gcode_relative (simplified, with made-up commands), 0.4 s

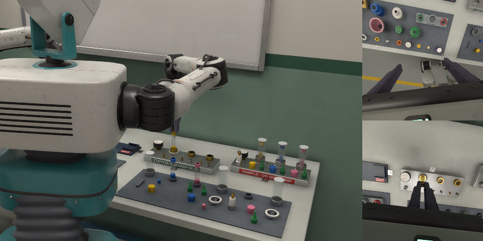R 598 -233 887, 0 0 -100, -31 -95 0, 10. L 366 142 1008, 0 0 -100, 0 -100 0, 128. Base. Camera -821 -373 1435, 94 8 -34, 9 -100 3

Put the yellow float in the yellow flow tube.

T1 G91 G1 X0.0 Y0.0 Z0.0 A0.0 B0.0 C0.5 S25.4
